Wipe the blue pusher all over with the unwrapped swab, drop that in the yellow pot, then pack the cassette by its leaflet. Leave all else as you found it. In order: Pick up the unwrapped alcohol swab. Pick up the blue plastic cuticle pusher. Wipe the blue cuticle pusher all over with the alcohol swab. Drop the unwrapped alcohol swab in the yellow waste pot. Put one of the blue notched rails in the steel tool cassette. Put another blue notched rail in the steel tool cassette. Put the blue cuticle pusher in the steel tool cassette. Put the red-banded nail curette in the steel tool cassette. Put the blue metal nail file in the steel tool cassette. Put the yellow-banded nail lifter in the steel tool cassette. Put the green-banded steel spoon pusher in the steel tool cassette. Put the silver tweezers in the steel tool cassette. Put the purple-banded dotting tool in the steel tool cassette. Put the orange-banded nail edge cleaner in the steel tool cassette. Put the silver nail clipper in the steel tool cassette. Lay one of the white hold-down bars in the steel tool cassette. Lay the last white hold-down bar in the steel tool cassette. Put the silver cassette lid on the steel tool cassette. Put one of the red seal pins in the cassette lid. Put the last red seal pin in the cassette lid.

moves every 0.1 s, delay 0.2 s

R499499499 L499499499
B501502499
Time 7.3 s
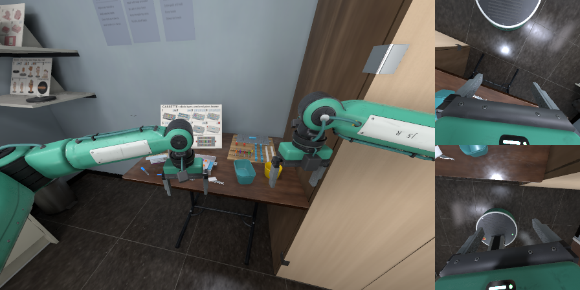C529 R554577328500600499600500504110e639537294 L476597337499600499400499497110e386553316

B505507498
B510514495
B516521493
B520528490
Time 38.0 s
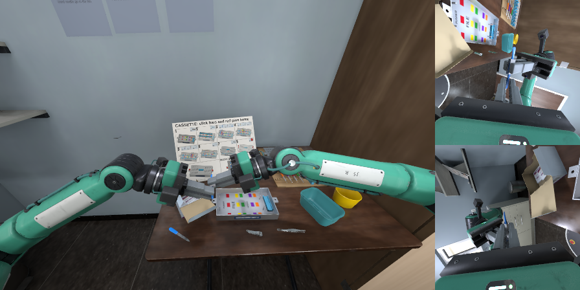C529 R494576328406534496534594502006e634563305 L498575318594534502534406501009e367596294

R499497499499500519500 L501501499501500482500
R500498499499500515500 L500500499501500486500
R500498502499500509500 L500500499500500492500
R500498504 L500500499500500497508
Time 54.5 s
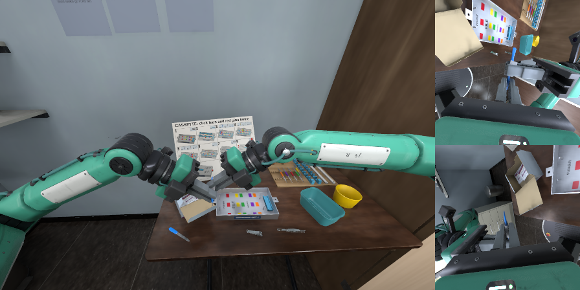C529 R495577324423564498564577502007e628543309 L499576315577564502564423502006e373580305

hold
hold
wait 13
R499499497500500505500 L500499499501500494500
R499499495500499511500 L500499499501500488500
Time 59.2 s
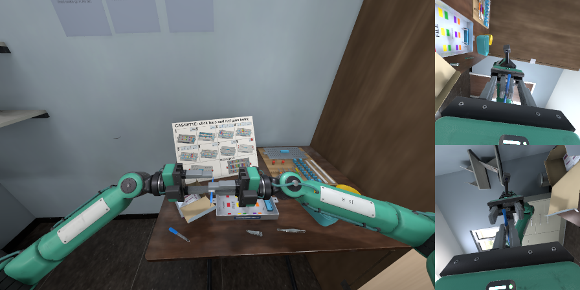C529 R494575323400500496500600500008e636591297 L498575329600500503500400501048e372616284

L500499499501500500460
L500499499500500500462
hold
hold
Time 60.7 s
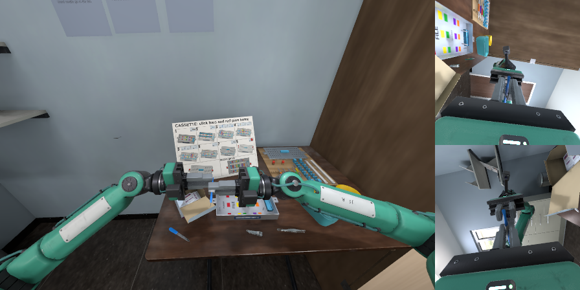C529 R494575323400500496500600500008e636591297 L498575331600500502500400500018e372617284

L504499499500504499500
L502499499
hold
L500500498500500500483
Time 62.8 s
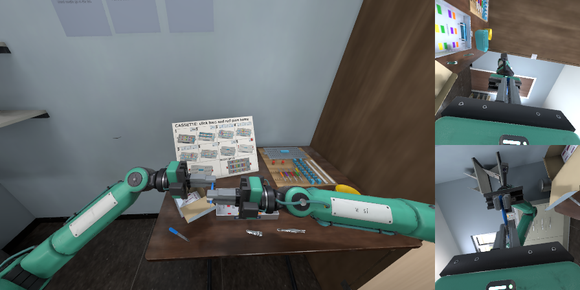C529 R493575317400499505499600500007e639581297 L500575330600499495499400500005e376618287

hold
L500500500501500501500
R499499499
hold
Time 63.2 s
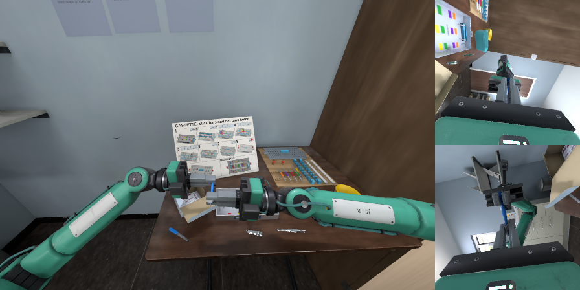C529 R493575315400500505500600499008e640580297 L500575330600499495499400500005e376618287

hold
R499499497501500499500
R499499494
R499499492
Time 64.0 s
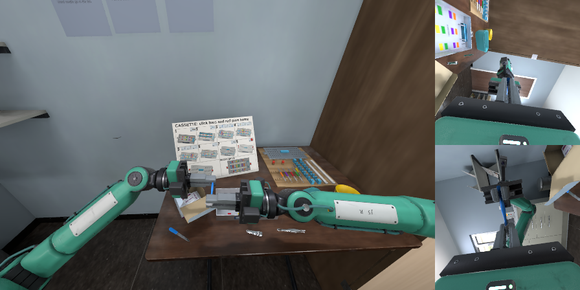C529 R493575313400500504500600500007e640577297 L500575330600500495500400500005e376618287

R499498492
R499499495500500500508
hold
R500499499501500500508
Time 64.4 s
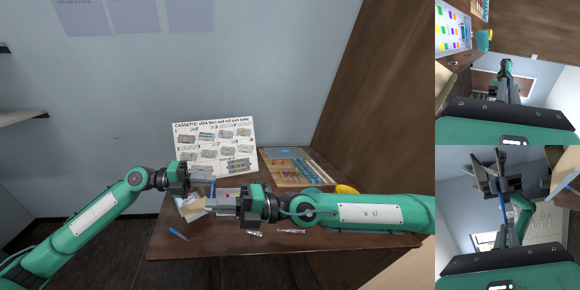C529 R493575310400501504501600500006e640573298 L500575330600500495500400500005e376618287

hold
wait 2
R499498502
R499498505500500501500
R500499508
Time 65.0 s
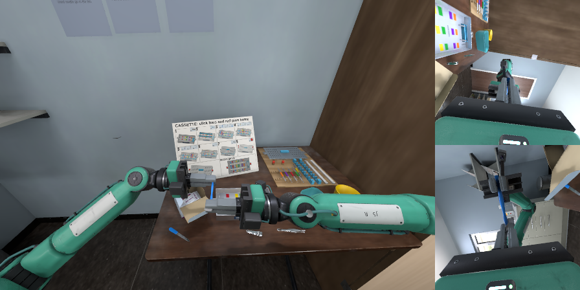C529 R493575310400501504501600500004e640573298 L500575330600500495500400500005e376618287

R501499510
R501498512
R500498514500501500500 L500500496
R501498516500501500508
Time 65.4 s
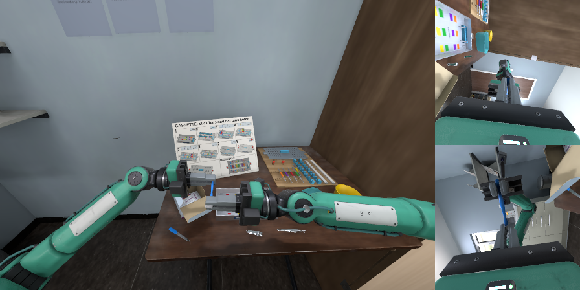C529 R493575312400500503500600500005e640578297 L500575331600500496500400500005e376618287

R501499517
R501499516 L501500493
R501498514
R500498512
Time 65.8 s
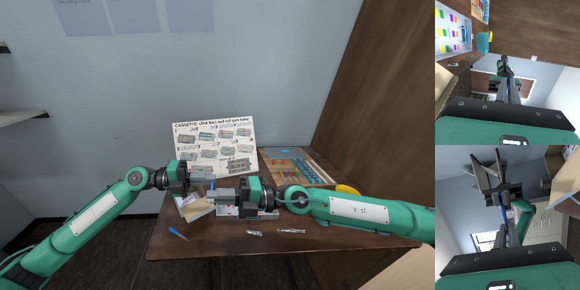C529 R493576317400500502500600500007e639584297 L500575332600500497500400500005e376618287

R500498510500502501508
hold
R500498503
hold
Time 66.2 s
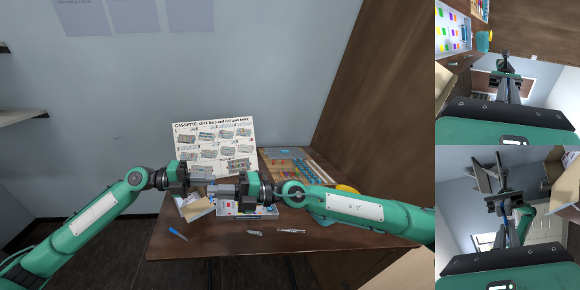C529 R493575321400500503500600500007e638586297 L500575331600500496500400500005e376618287

hold
hold
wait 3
R500499499501500496500 L500501498500500505500
R501499499501500491500 L500501498501500510500
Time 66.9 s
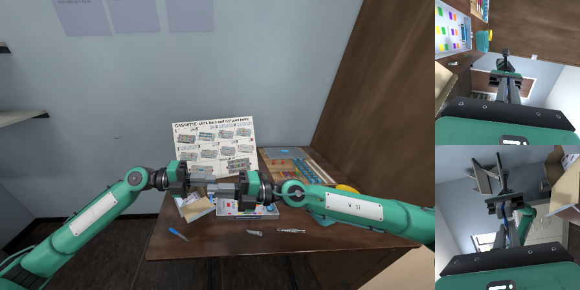C529 R493575322400500504500600500008e638586297 L500575331600500495500400500005e376618287

R501499499500500487500 L500500498501500513500
R501499500499500484500 L499500499501500516500
R501499500500500482508 L499501499501500519500e493462520
R502499500500501480500e493442505 L499501499501500520500
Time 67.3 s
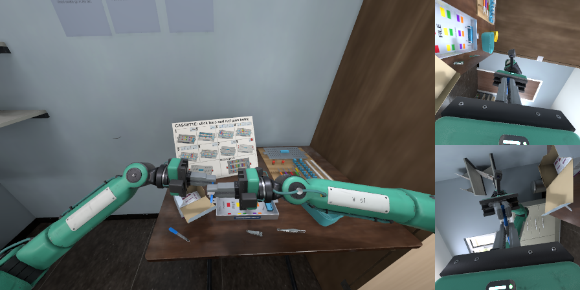C529 R493576322401511504511599500008e639572300 L500575330599511496511401500005e374611291

R502499500500501480500 L499501498501501521500
R502499500500501480500e486457505 L499501499501500521500
R502499500499500481500 L499501499501500519500
R502499500499500483500 L499500498501500517500
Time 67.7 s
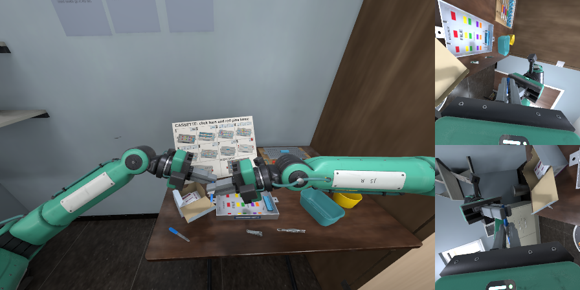C529 R494576322408538504538593499009e636548302 L500575331593537496537407499005e372596299

R501499499500500486500e488475504 L500500498501500515500
R501499499500500489500 L500500498501501512500
R500499499500500494508 L500500498500500507500
hold
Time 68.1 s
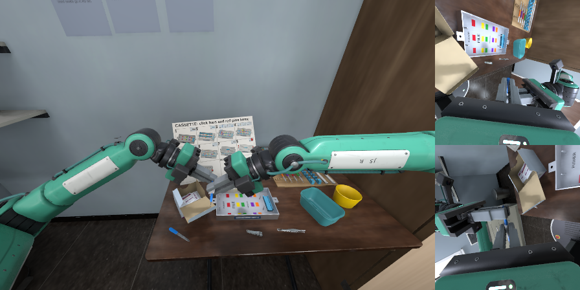C529 R495576322420560503560580498007e630534304 L500576331580559497559419498005e375584306

hold
R500499499
hold
hold
R500500496
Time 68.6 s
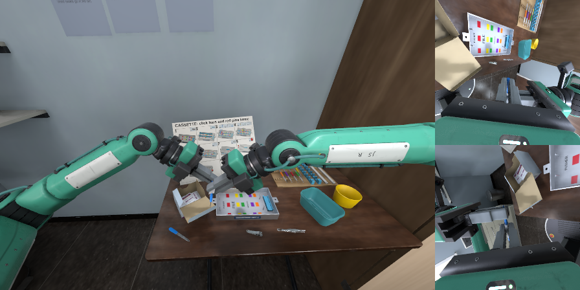C529 R495576322423564503564577497007e628531304 L499576330577564496564423498005e377581308

R500500492
R499500489
R499500487
R499500485499500500508
R499500485
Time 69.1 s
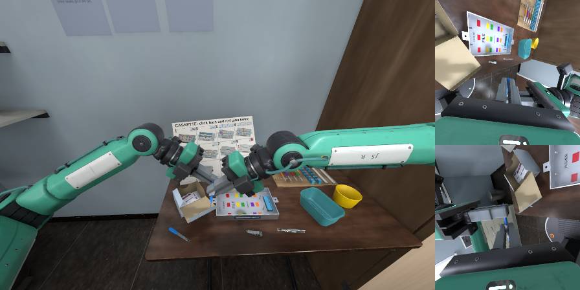C529 R495576321423564504564577498007e628531304 L500576330577564496564423497005e377581308

R499500486
R499500488
R499500494500499500500e499497500
R500500499
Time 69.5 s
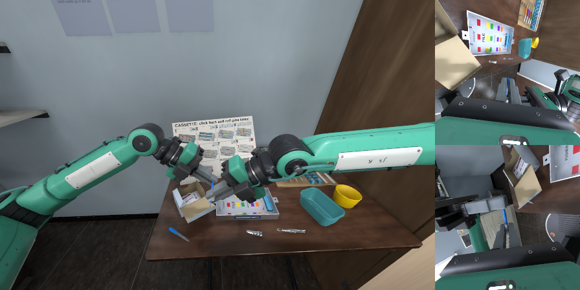C529 R495576316423564504564577497007e628529303 L500576330576564495564423497005e377581308

R500499503
R500500506
R500499509
R500499510 L500499497500501500500
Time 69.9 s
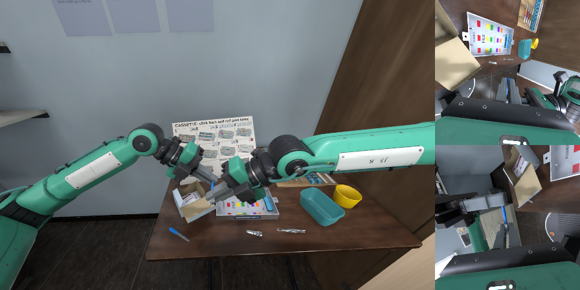C529 R495577316423564503564577497006e628529303 L500576330577564497564423497005e377581308

R500499510
R500499508 L501499496
R500499502
R500499495
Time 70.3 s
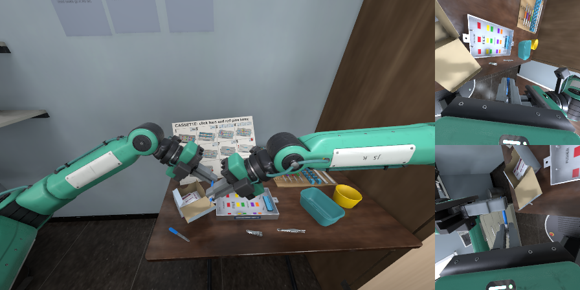C529 R495577318423564502564577497007e628530304 L499576331577564497564423497005e377581308

R500499490
R500499487
R499500485
R499500483
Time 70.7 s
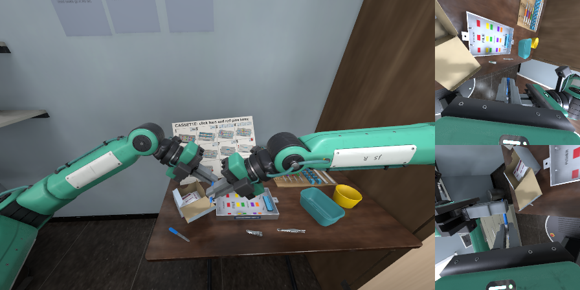C529 R495576318423564504564577497007e628530303 L500576330577564496564423497005e377581308

R499500483e499494498
R499500484
R499500485
R499500487
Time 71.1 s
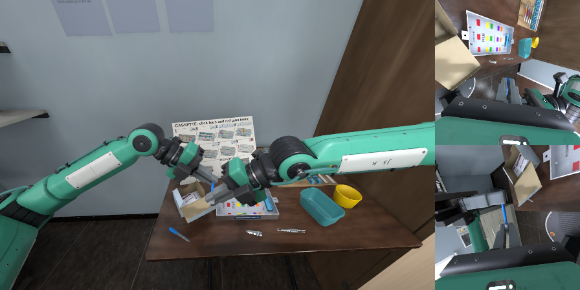C529 R495576313423564504564577497007e628527302 L500576329576564495564423497005e377581308

R499500492500499500508
R499500496500500500508
R500500499500500500508
R500499499500500500508
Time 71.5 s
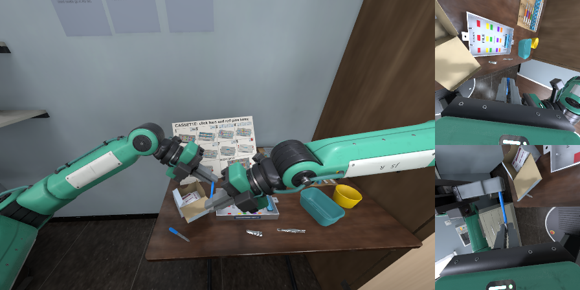C529 R494576309423564504564577498005e628525302 L500576330577564496564423497005e377581308

R500499497
R500499495500500500508
R499499493
R499500491500500500508
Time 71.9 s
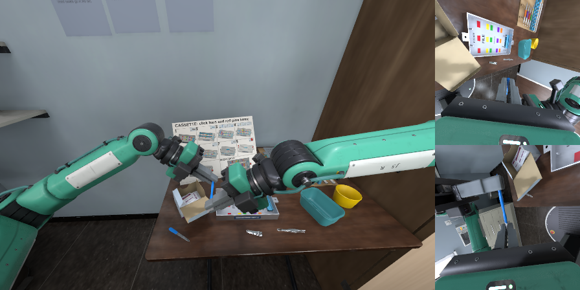C529 R494576309423564504564577497003e628525302 L500576330577564496564423497005e377581308

R499500489
R500500487
R501498486
R503496486e502495494
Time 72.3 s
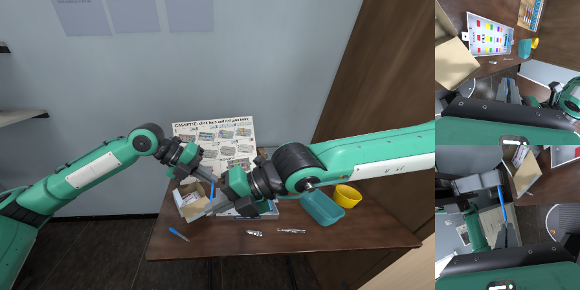C529 R494576307423564504564577497002e628524301 L500576330577564496564423497005e377581308

R509491487e510498489
R516486490e518505483
R520483494
R520483497
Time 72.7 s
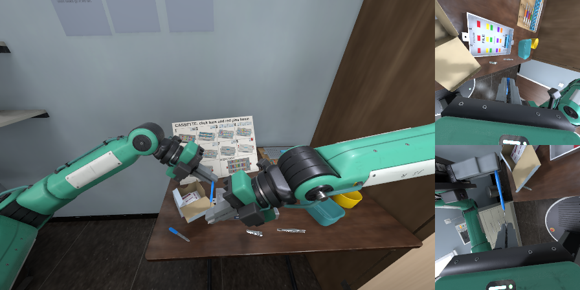C529 R496575301423564504564577497002e630522298 L500576330577564496564423497005e377581308

R513488498
hold
hold
hold
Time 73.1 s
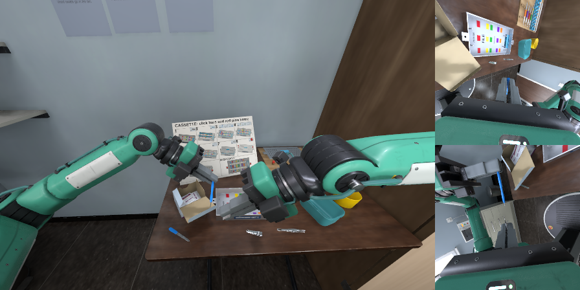C529 R503569300423564504564577497002e638526291 L500576330577564496564423497005e377581309

hold
L500499499
R504501501500500499500 L497499501500500503500
R512504504500500497500 L491499506500500510500
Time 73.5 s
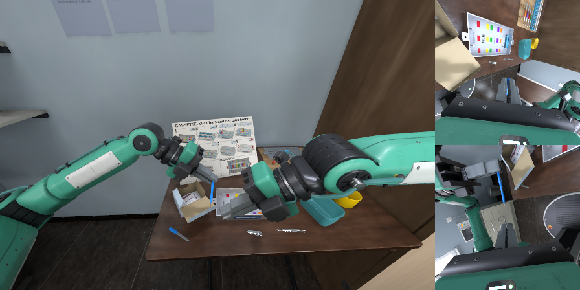C529 R504568300423564504564577497002e638526290 L500576330577564496564423497005e377581309

R525508510500500495500 L484500511501500518500e506471510
R538512515500500493500 L478500516501500525500e510461513
R548515519499500491500 L473499520501500530500
R554517522499500489500e525525470 L469498522501500533500
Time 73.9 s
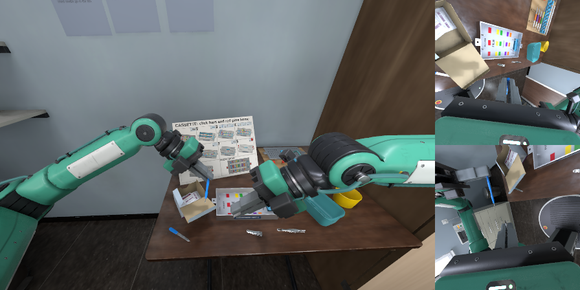C529 R511571303427568503568573497002e642530288 L495577334564577497577436496005e378575311

R558518525500500488500e521523470 L468497521501500533500
R558518525500500488500e517520472 L471497519501500530500e522461511
R558519524499500488500e513517476 L476497516502500525500e516461505
R559519525500500487500e510514479 L483497511501500518500e511465501
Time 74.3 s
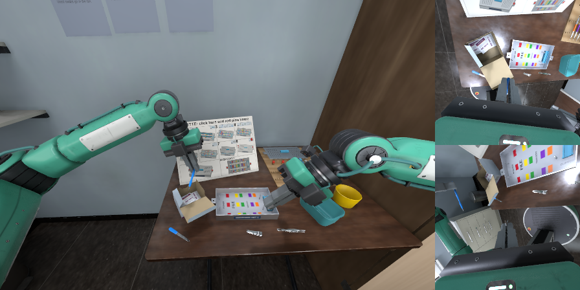C529 R531577311436577503576564497002e652542275 L483576343528596498596472495005e385557316

R559518525500500487500e508512483 L489497506501500510500e507475499
R559518525500501487500e506511486 L495498502501500504500
R558518525500501487500e504509490
R558518525500500488500e503507492
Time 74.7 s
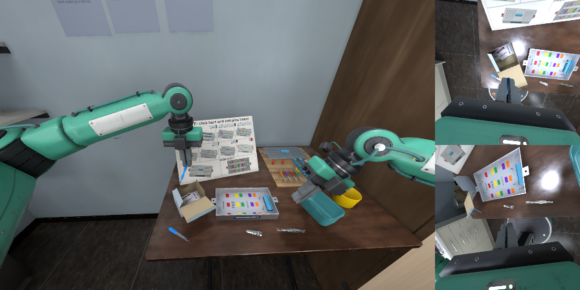C529 R559587323451587502587549497002e657549264 L476575348500600500600500495005e390543317

R559518525500500488500e501504496
R560517526500501487500
R559517525500501487500
R559517525500500487500
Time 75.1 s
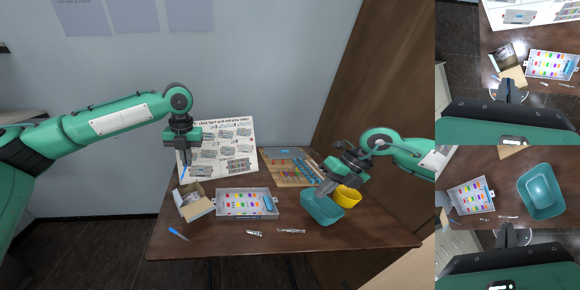C529 R581594333464593501593536496002e659553259 L476575348500600500600500495005e390542317

R559517526500500487500
R559516526500500488500
R558516525500500488500e497497510
R556515524500501488500e496494512
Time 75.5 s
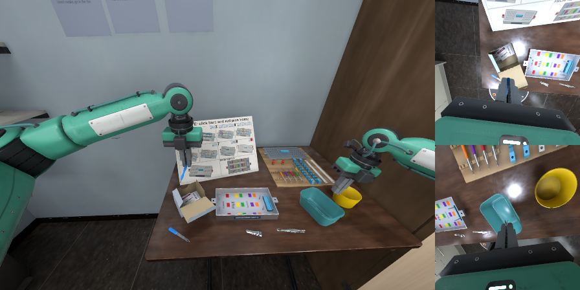C529 R610603345482598500598518496002e659554260 L476575348500600500600500495005e390543317

R547513521500501489500
R535511516501500491500
R521508509501499494500
R508503504
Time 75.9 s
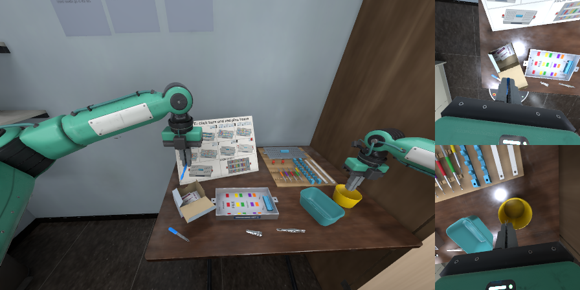C529 R632609354496600499600504495002e658553263 L476575348500600500600500495005e390542317

hold
hold
hold
hold
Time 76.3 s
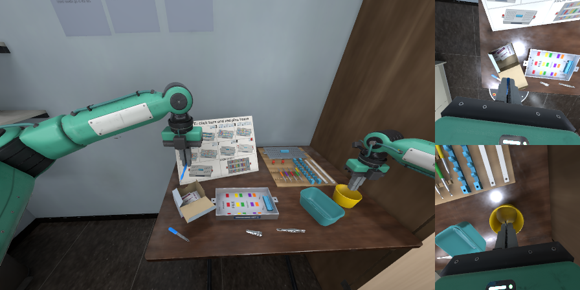C529 R635611356500600500600500496002e657553265 L476575348500600500600500495005e390542317

hold
R498498499 L498500499
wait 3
R499506500
R499514500
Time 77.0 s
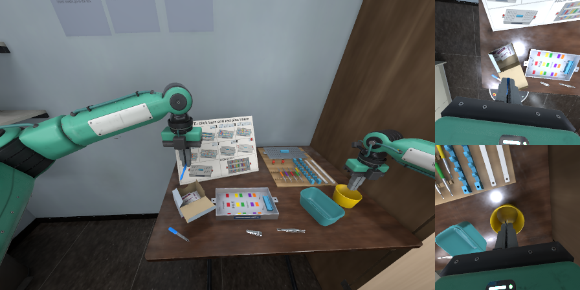C529 R635611356500600500600500496002e657553265 L475575348500600500600500495005e390543317

R499520500
R499520499500501500510
R499518499500500500506
R500514499
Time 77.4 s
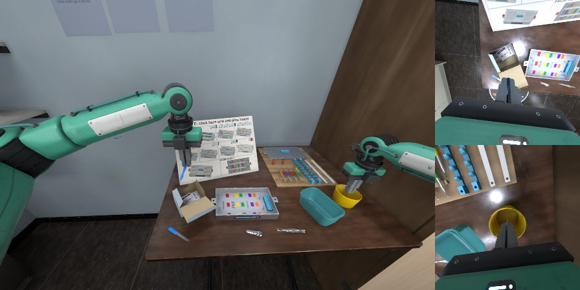C529 R635616356500600500600500496002e657554266 L475575348500600500600500495005e390543317

R500508499
R499502499501501500505
hold
R499498499500500500500
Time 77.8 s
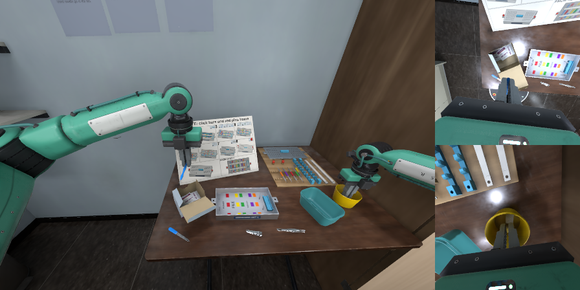C529 R635623356500600499600500496006e657555266 L475575348500600500600500495005e390543317

hold
R499499499500500500509
hold
R499498499500500499522
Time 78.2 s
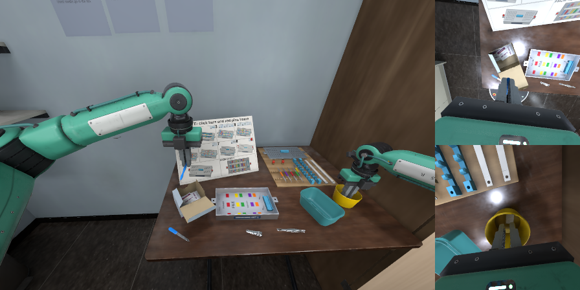C529 R635623356500600500600500495011e657555266 L475575348500600500600500495005e390543317

R500493499
R499490499
R499492499
R499496499
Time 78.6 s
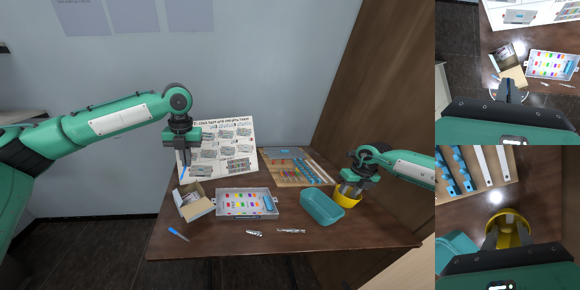C529 R635623356500600500600500495042e657555266 L475575348500600500600500495005e390543317

hold
hold
R499487499
R499476500500501500500
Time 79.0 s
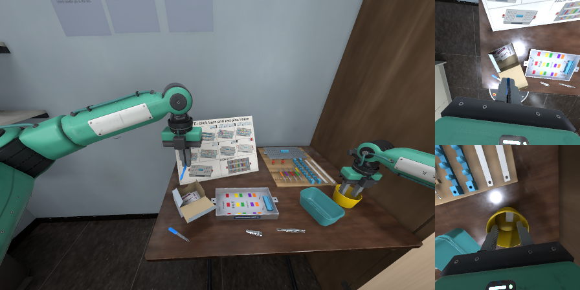C529 R635621356500600500600500495042e657555266 L475575348500600500600500495005e390543317

R498475503500507500500e498492504
R497483507500514500500e496490509
R495491512500523500500
R494496515500531500500
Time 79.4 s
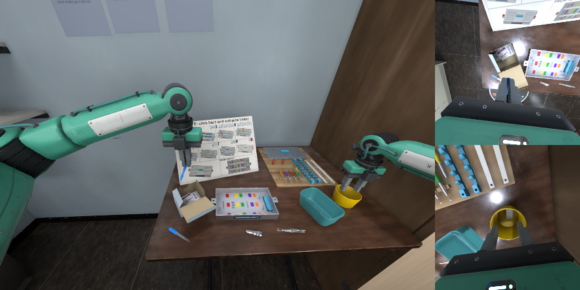C529 R635613357500600500599500488042e657554266 L475575348500600500600500495005e390543317

R494498517500535500500
R494498518501535500500
R494498518501535500500
R494498517501535500500e490493520
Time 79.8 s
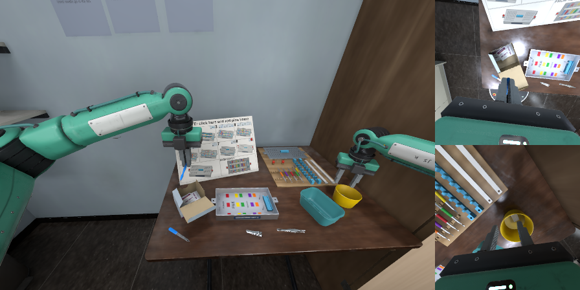C529 R633612364500600499584500446042e654551272 L475575348500600500600500495005e390543317

R493498518500536500500e489492519
R493498518500536500500e489495519
R494499517500535500500e489497519
R494498517501535500500e488495520
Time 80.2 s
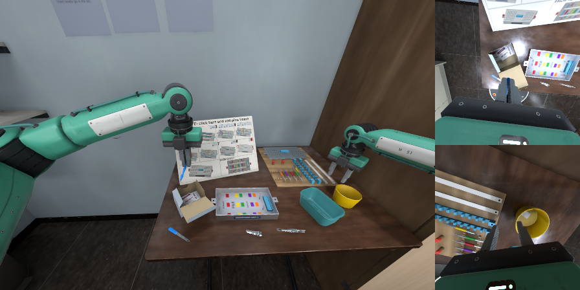C529 R630612372500600500545500411042e651548280 L475575348500600500600500495005e390543317

R494498518501535500500
R494498518501536500500
R494498518500536500500
R493498518500535500500
